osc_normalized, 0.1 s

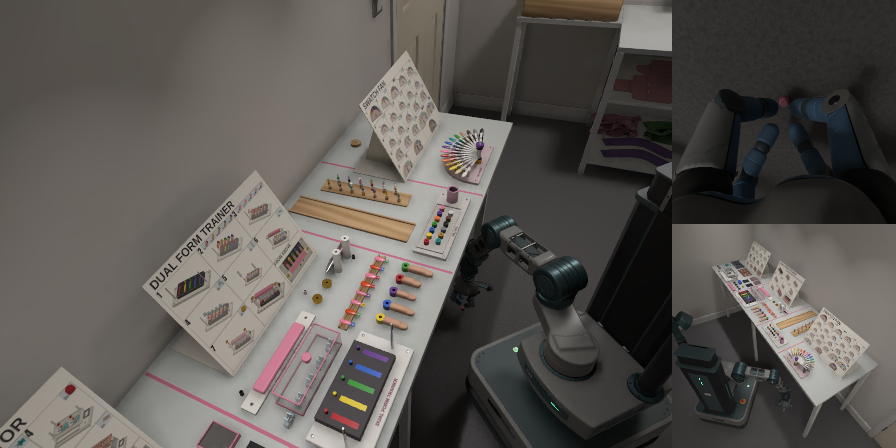R 27 -537 66, 0 0 -100, 99 -10 0, 24, tips 0 -23 156, 22 0 156, 0 20 156, -22 0 156. Base. Camera 851 454 1721, -20 -71 -68, -93 36 -10

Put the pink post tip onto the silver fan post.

[0.000, 0.000, -0.010, 0.000, 0.000, 0.000, 0.77, 0.000, -0.008, 0.002, 0.019, 0.000, 0.007, 0.000, 0.025, 0.006, -0.020, 0.000, 0.007, 0.000, 0.000, 0.000]
